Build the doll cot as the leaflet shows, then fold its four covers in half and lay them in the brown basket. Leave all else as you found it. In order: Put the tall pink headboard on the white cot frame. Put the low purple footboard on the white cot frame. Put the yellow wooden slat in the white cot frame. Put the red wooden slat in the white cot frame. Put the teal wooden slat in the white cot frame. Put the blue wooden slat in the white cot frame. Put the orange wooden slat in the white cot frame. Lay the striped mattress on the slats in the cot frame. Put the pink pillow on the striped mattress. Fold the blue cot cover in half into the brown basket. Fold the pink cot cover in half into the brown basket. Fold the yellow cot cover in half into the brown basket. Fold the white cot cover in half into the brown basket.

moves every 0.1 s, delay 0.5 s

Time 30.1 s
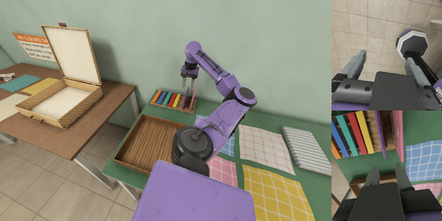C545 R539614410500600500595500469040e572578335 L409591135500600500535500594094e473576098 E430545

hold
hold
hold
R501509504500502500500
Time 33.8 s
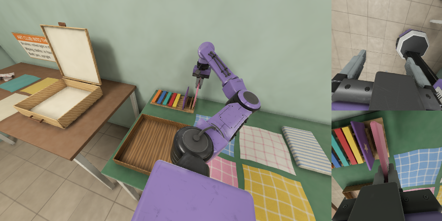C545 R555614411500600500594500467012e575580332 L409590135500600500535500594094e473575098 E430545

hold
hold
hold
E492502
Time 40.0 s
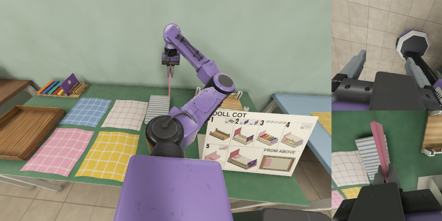C548 R509604408499600500600501494012e553575340 L438589114500600500508500600094e509574095 E414548

R500471499e500472500 L500472499e500473500
R500475499e500475500 L500476499e500475500
R500483500e500483500 L500484500e501483500
R500492500
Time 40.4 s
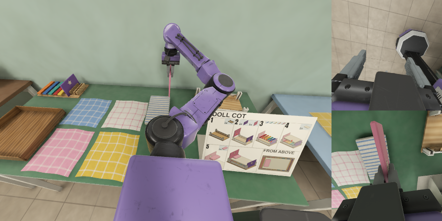C548 R509604408500600500600501494012e553575340 L438589114500600500508500600094e509575095 E414548

hold
hold
hold
L500500499
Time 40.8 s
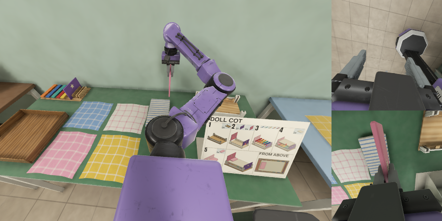C548 R509603408500600500600500494012e553575340 L438588114500600500508500600094e509574095 E414548

Re503488496
Re503476495
Re503468493
Re502465491
Re499464492
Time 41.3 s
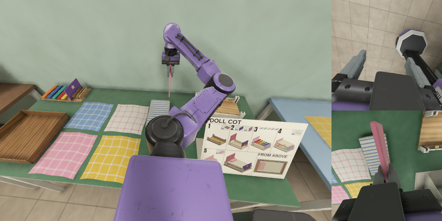C548 R509604408500600500600501494012e553574340 L438588114500600500508500600094e509573095 E414548

Re497462491
Re495466492
hold
hold
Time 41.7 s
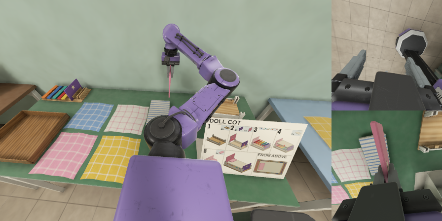C548 R509604408500600500600500494012e553569339 L438589114500600500507500600094e509574095 E414548

hold
hold
hold
B500500492
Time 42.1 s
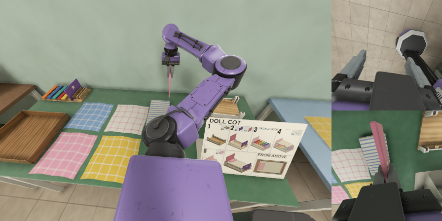C548 R509604408500600500600500494012e553556336 L438589114500600500508500600094e509574096 E414548

B500500477
R501499500 B500500458
R502499500 L499500501 B500500444
B500500436
R502500500 B500500433
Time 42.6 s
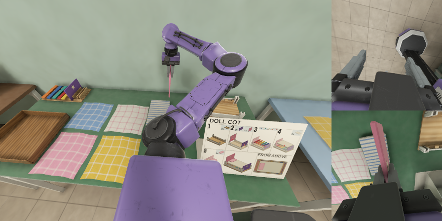C548 R509604408499600500600501494012e552554335 L438589114500600500508500600094e509574095 E414548

L500500500 B500500436
B500500444
B500500458
R499499500 B500500475
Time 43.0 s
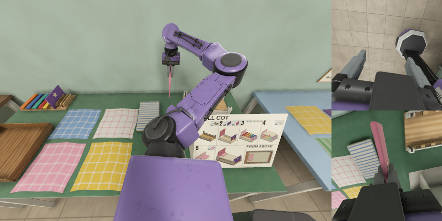C548 R510604408500600500600500494012e550554336 L438589114500600500508500600094e512574095 E414548

R498499500 L501500499
R497499499 L501500498
hold
hold
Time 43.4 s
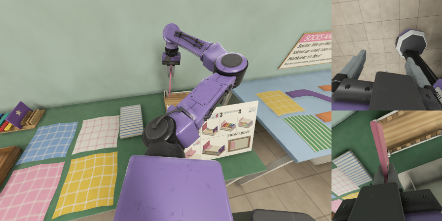C548 R510604408499600500600501494012e551554336 L437589114500600500508500600094e511574095 E414548

hold
hold
R489514504500493500500
R479528509500486500500
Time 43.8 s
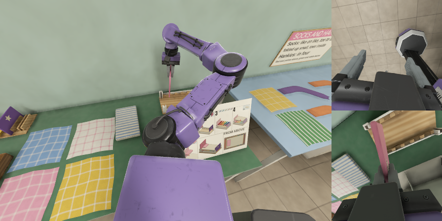C548 R509604408500600500600501494012e552554335 L438589114500600500508500600094e509574096 E414548

R470539513500481499500
R470541514500481499500
R478535510500487499500
R489528504501493500500e495516509
R497522500e501512502
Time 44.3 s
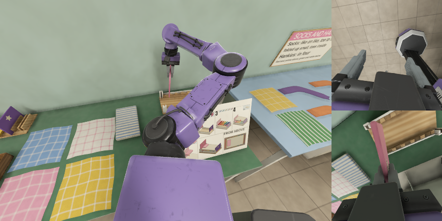C548 R509605408499600500600501495012e552554336 L438589114500600500508500600094e509574096 E414548

R500519499e502511501
R500514499
hold
hold
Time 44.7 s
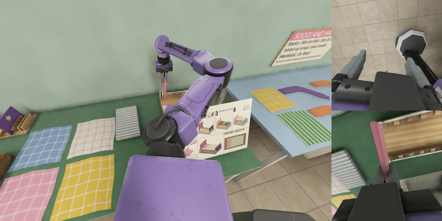C548 R499618412501600499599500516012e547561343 L438589114500600500508500600094e510574095 E414548

hold
hold
hold
R500502500
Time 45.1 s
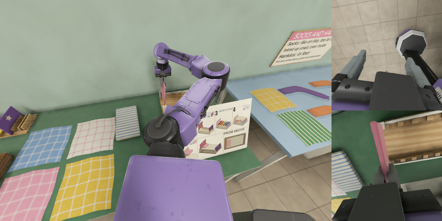C548 R498626413500600500598500518012e547565344 L438589114500600500508500600094e509574096 E414548

R499504500
R499506500
R499506500
R500507500
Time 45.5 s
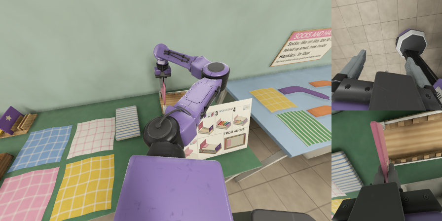C548 R498626413500600500598500518012e547565344 L438589114500600500508500600094e509574096 E414548

R500507500
R500508501
R499508502
R500506501
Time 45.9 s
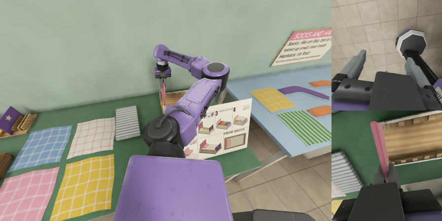C548 R498627412500600500598500518012e547566344 L438589114500600500508500600094e509574095 E414548

R500505500
hold
hold
hold
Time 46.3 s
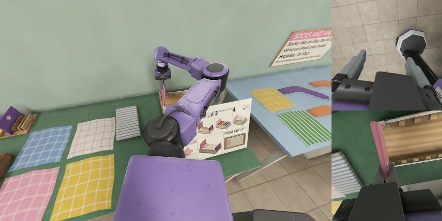C548 R498630413500600500598500518012e547566345 L438589114500600500508500600094e509574096 E414548

hold
hold
R500505501
R500511501
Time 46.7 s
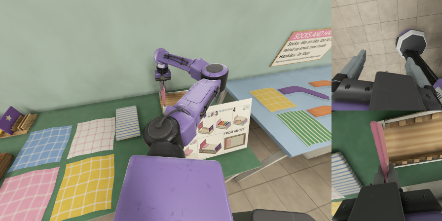C548 R498632412500600500598500518012e547567345 L438589114500600500508500600094e509574096 E414548

R499516501
R500517501500500500500
R500517501
R500517501
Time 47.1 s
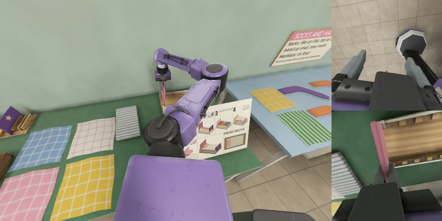C548 R498632412500600500598500518012e547567345 L438589114500600500508500600094e509574096 E414548

R500515500
R500513500
R500511500
R500508500
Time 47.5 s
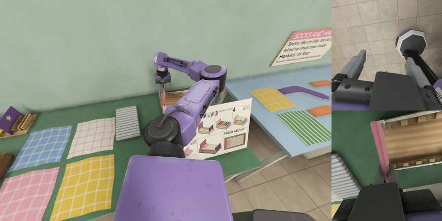C548 R498637413500600500598500518012e546568346 L438589114500600500508500600094e509574096 E414548

R500505500
hold
hold
hold
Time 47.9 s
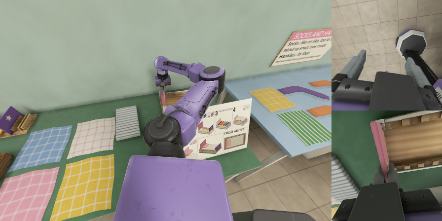C548 R498642412500600500598500518012e546570346 L438589114500600500508500600094e509574096 E414548

R500506500
R500507500
R500508500
R500509500e501506500
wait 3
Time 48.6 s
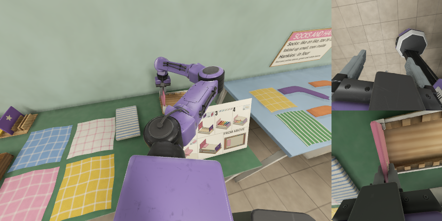C548 R498643413500600500598500518012e546570347 L438589114500600500508500600094e509574096 E414548

hold
R501507501
R501504501
R500500501
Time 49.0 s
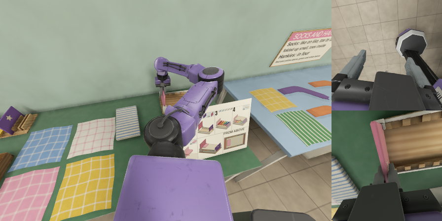C548 R498643413500600500598500518012e546571347 L438589114500600500508500600094e509574096 E414548

R500497501
hold
R500497500
hold
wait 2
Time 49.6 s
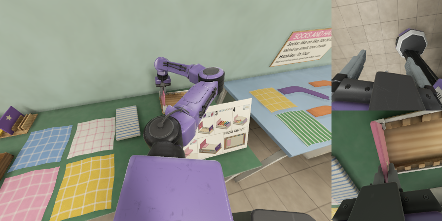C548 R498643413500600500598500518012e546571347 L438589114500600500508500600094e509574096 E414548

hold
R500501500
R500502500
hold
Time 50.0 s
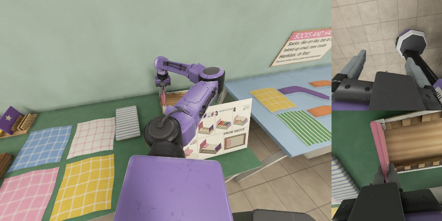C548 R498642412500600500598500518012e546570346 L438589114500600500508500600094e509574096 E414548

hold
hold
R500501500500500500528
hold
hold
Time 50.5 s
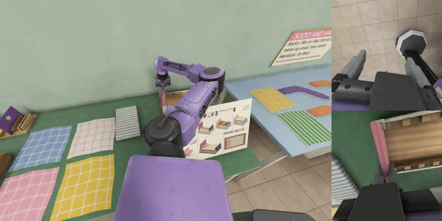C548 R498642412500600500598500518012e546570346 L438589114500600500508500600094e509574096 E414548

hold
hold
hold
R500486500
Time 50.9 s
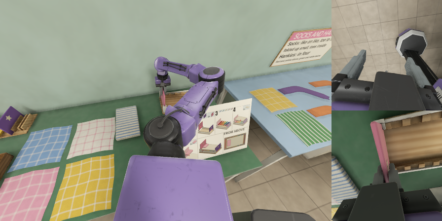C548 R498643412500600500598500518030e546571346 L438589114500600500508500600094e509574096 E414548

R500473500
R500462500
R501459499500501500500
R502458495500507500500e505485493
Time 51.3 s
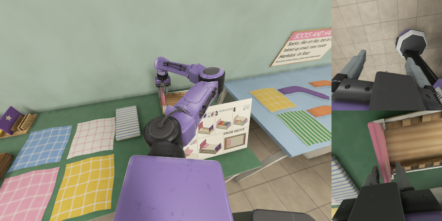C548 R498643412500600500598500518040e546571346 L438589114500600500508500600094e509574096 E414548

R503458490500514500500e507482490
R505458487500519500500e507477488
R505459486500520500500e506477488
R503471490499514500500e503484492
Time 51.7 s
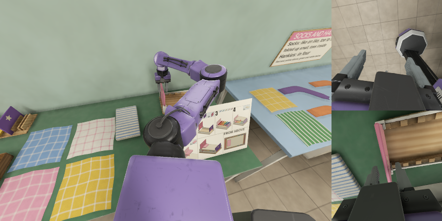C548 R498634412500600500598500518040e547568345 L438589114500600500508500600094e509574096 E414548

R501485495e501491496
R500496499499502500500
R500500501
hold
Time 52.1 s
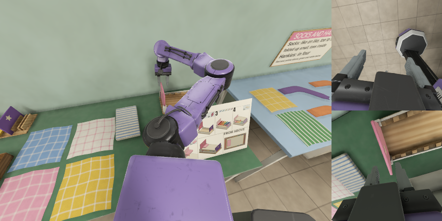C548 R499619409500600501600500502040e549562342 L438589114500600500508500600094e509574095 E414548

hold
hold
B500500501
B500500510
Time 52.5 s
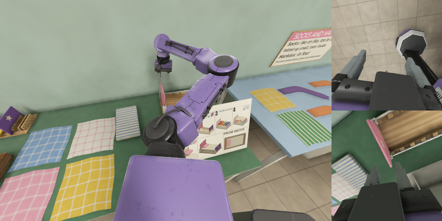C548 R500614407500600500600500493040e550558340 L438589114500600500508500600094e509574096 E414548

B500500526
R499500500 L501500499 B500500544
R498500499 B500500557
B500500563
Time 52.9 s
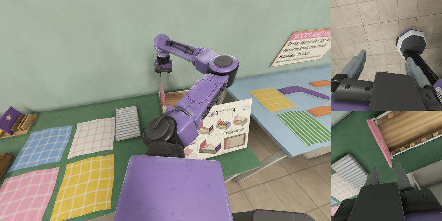C548 R500614407500600500600500493040e549558340 L438589114500600500508500600094e509574096 E414548

B500500563
B500500557
B500500545
B500500528
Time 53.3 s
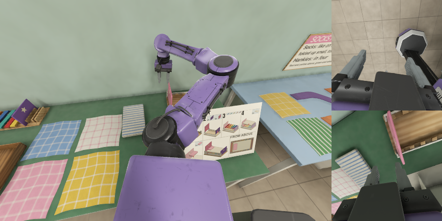C548 R499614407500600500600500493040e552558339 L438589114500600500508500600094e507574096 E414548

R501499500
R502500501 L499500501 B504500501
B510500499
B517500500
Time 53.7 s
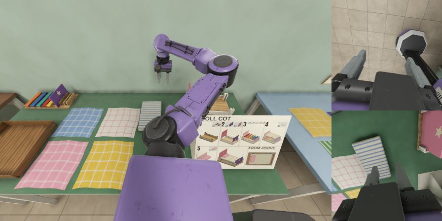C548 R499614407500600500600500493040e551557340 L438589114500600500508500600094e507574096 E414548

R497500500 B523500500
B529500500
B535500500
B541500500
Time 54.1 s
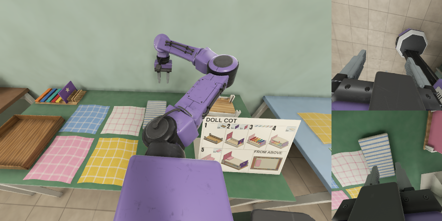C548 R499614407500600500600500493040e549557340 L438589114500600500508500600094e509574096 E414548

B546500501
B550500501
B555500501
B560500501
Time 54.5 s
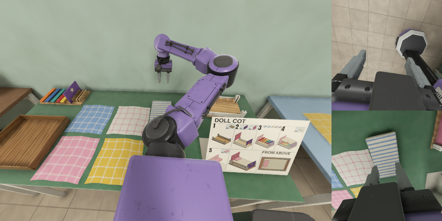C548 R500614408500600500600500493040e551558340 L438589114500600500508500600094e511574096 E414548

B563500501
B566500501
B569500501
B572500501
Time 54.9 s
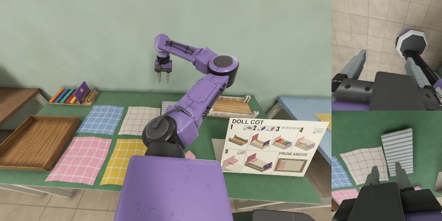C548 R500614408500600500600500493040e552557340 L438589114500600500508500600094e512574095 E414548

B573500501
B574500501
B574500501
B574500501
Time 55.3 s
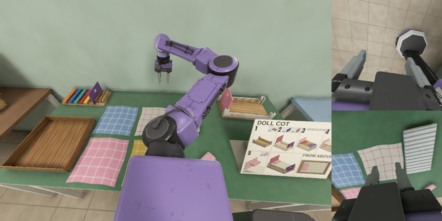C548 R500614408500600500600500493040e549558340 L438589114500600500508500600094e509574096 E414548

B574500501
B573500501
B571500501
B569500501
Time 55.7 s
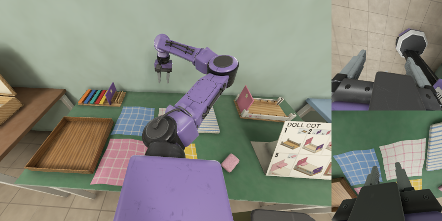C548 R500614408500600500600500493040e554557340 L438589114500600500508500600094e513574095 E414548

B566500501
B562500501
B558500501
B555500501
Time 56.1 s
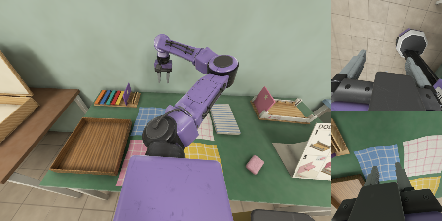C548 R500614408500600500600500493040e553557340 L438589114500600500508500600094e513574095 E414548

B550500501
B545500501
B540500501
B534500501
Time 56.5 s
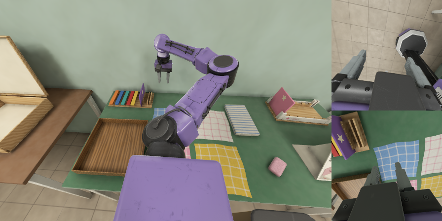C548 R500614408500600500600500493040e553557340 L438589114500600500508500600094e513574095 E414548

B528500500
B522500500
B516500500
B509500500
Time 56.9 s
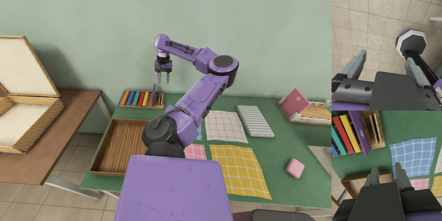C548 R500614408500600500600500493040e550557340 L438589114500600500508500600094e510574096 E414548

hold
hold
R499514508
R496529516
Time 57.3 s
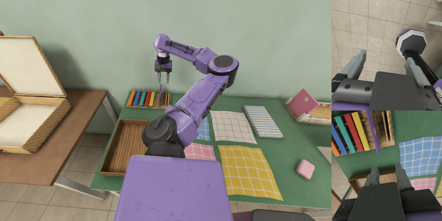C548 R500614408500600500600500493040e550557340 L438589114500600500508500600094e510574096 E414548

R492541522
R492544524
R493544524
R494543524e481523518
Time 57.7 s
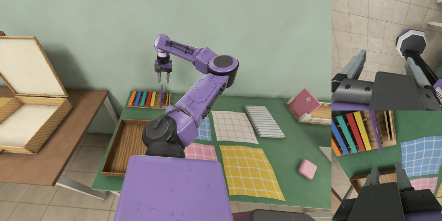C548 R500614408500600500600500493040e549557340 L438589114500600500508500600094e509574096 E414548

R493543523
R493541523
R495529516501499500500
hold
